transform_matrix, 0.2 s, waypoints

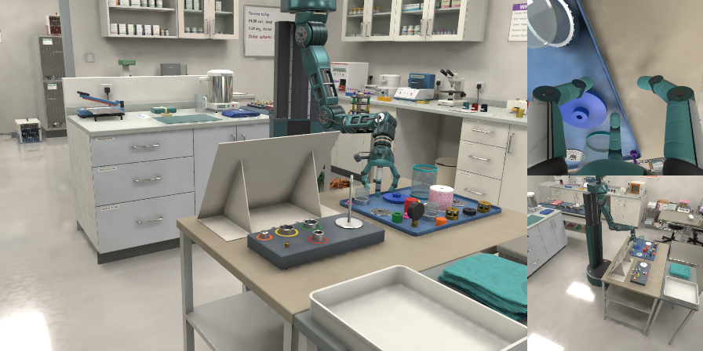R 497 149 28, 0 0 -100, -88 47 0, 76, tips 0 -46 152, 40 23 153, -40 23 153. Base. Camera 1993 -559 508, -95 18 -26, 19 98 1
matrix: -0.469 -0.883 -0.002 0.497 -0.883 0.469 -0.001 0.149 0.002 0.001 -1.000 0.028; gripper: 0.076; thumb: 0.000 -0.046 0.152; index: 0.040 0.023 0.153; middle: -0.040 0.023 0.153
base: 0.000 0.000 0.000

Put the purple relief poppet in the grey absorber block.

matrix: -0.469 -0.883 0.000 0.497 -0.883 0.469 -0.001 0.147 0.001 0.000 -1.000 0.020
